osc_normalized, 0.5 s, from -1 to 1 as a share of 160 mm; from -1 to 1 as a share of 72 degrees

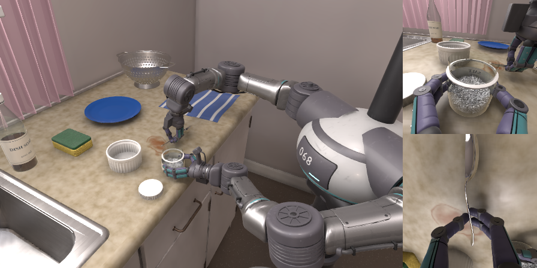R 360 -295 24, 10 -18 -98, -63 75 -20, 0, tips 0 -5 95, 8 3 96, -8 5 95. L 379 -186 24, 69 -71 -15, -72 -69 0, 51, tips 0 32 95, 8 -30 96, -8 -30 96. Camera 482 349 485, -26 -79 -56, -96 29 4

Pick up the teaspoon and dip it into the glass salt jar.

[-0.004, 0.002, 0.117, 0.000, 0.000, 0.000, 1.00, 0.000, 0.000, 0.000, 0.000, -0.007, -0.005, 0.000, 0.000, 0.000, 0.000, 0.000, 0.000, 0.000, 0.000, 0.000, 0.12, 0.000, 0.000, 0.000, 0.000, 0.000, 0.000, 0.000, 0.000, 0.000]
